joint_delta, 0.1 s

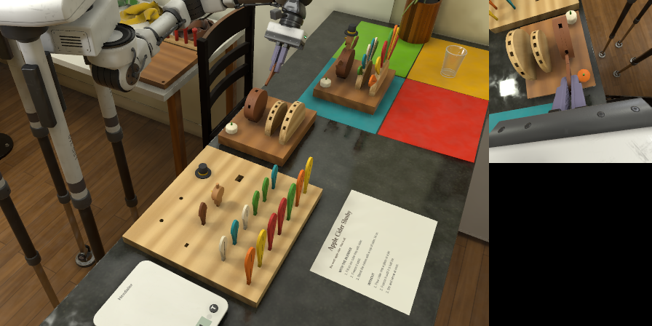R joints -71 97 76 89 43 103 84, 674 114 139, -25 -57 -79, -92 39 1, 5. Torso joints 688. Base. Camera 691 -1056 844, -6 73 -68, 99 10 2

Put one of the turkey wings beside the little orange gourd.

R495494505522505485494495 B500500500
